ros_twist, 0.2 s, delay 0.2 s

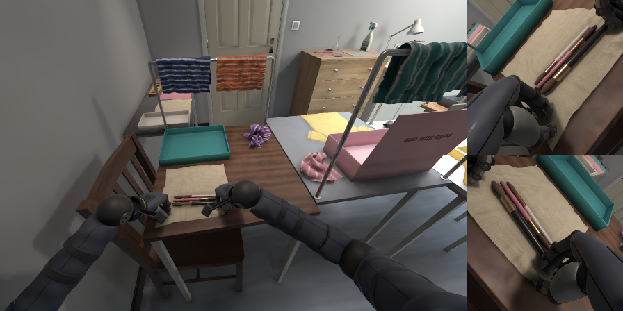R 520 -40 795, 3 1 -100, 94 33 3, 13, tips 15 34 124, 21 64 125, 4 60 125, -12 60 122, -28 62 109. L 520 170 795, 2 -1 -100, -94 35 -3, 13, tips 15 -33 124, 21 -60 125, 4 -61 125, -13 -59 121, -28 -62 109. Base. Head -9 40. Camera 134 -13 1359, 76 -12 -64, -16 -99 0

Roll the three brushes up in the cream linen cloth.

right_twist: {linear: {x: 0.002, y: 0.000, z: -0.001}, angular: {x: 0.00, y: 0.00, z: 0.00}}
right_gripper: {position: 0.015}
right_thumb: {thumb_x: 0.000, thumb_y: 0.000, thumb_z: 0.000}
right_index: {index_x: 0.000, index_y: 0.000, index_z: 0.000}
right_middle: {middle_x: 0.000, middle_y: -0.014, middle_z: 0.001}
right_ring: {ring_x: 0.000, ring_y: -0.017, ring_z: 0.000}
right_little: {little_x: 0.004, little_y: -0.016, little_z: 0.000}
left_twist: {linear: {x: 0.002, y: 0.000, z: 0.001}, angular: {x: 0.00, y: 0.00, z: 0.00}}
left_gripper: {position: 0.000}
left_thumb: {thumb_x: 0.000, thumb_y: -0.006, thumb_z: 0.001}
left_index: {index_x: 0.000, index_y: 0.017, index_z: 0.001}
left_middle: {middle_x: 0.000, middle_y: 0.015, middle_z: 0.001}
left_ring: {ring_x: 0.000, ring_y: 0.016, ring_z: 0.000}
left_little: {little_x: 0.000, little_y: 0.013, little_z: 0.000}
cmd_vel: {linear: {x: 0.000, y: 0.000}, angular: {z: 0.00}}
head: {pan: 0.00, tilt: 0.00}
